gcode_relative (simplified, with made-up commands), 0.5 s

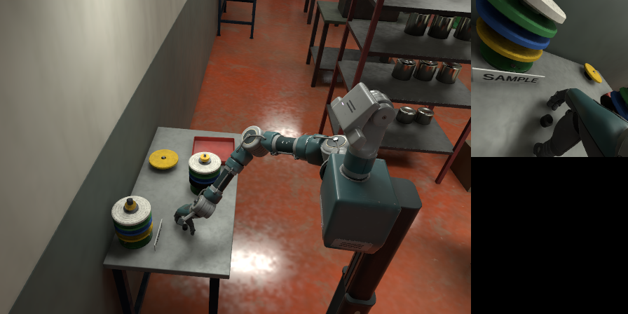R 588 -237 17, 0 0 -100, 79 -61 0, 74, tips 15 -1 124, 24 88 125, 6 87 125, -10 39 64, -22 39 58. Base. Camera 321 766 1246, 6 -78 -63, -99 -12 6

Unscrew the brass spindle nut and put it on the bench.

G91 G1 X-2.3 Y-18.9 Z74.0 A0.1 B-0.1 C-1.5 S63.5
M100 (thumb) 0.0 1.6 -0.1
M100 (middle) 0.2 -2.0 -0.1
M100 (ring) 0.0 0.7 1.8
